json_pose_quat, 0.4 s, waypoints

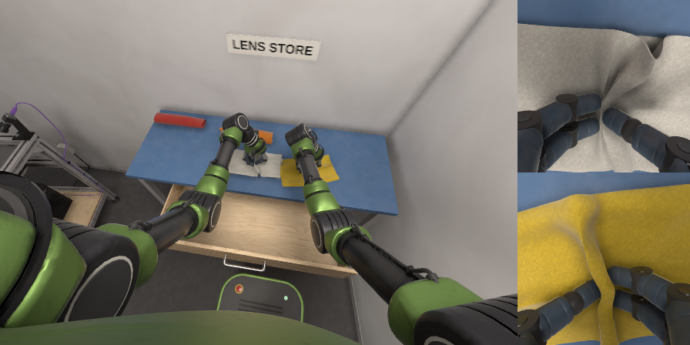R 632 -110 856, 0 1 -100, -23 97 0, 4, tips 0 -10 142, 12 11 144, -12 11 144. L 630 119 857, 0 2 -100, 0 -100 -2, 0, tips 0 8 141, 12 -10 144, -12 -10 144. Base. Camera 102 12 1670, 51 9 -86, 17 -99 0
{"right": {"position": [0.632, -0.110, 0.856], "rotation": [0.002, -0.114, 0.993, 0.003], "gripper": 0.004, "thumb": [0.000, -0.010, 0.142], "index": [0.012, 0.011, 0.144], "middle": [-0.012, 0.011, 0.144]}, "left": {"position": [0.630, 0.119, 0.857], "rotation": [0.008, -1.000, -0.002, 0.002], "gripper": 0.000, "thumb": [0.000, 0.008, 0.141], "index": [0.012, -0.010, 0.144], "middle": [-0.012, -0.010, 0.144]}, "base": [0.000, 0.000, 0.000]}

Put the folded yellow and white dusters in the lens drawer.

{"right": {"position": [0.631, -0.103, 0.855], "gripper": 0.001, "thumb": [0.000, 0.001, 0.138], "index": [0.012, 0.002, 0.141], "middle": [-0.012, 0.002, 0.141]}, "left": {"position": [0.630, 0.114, 0.857], "thumb": [0.000, -0.002, 0.137], "index": [0.012, -0.002, 0.141], "middle": [-0.012, -0.001, 0.141]}}
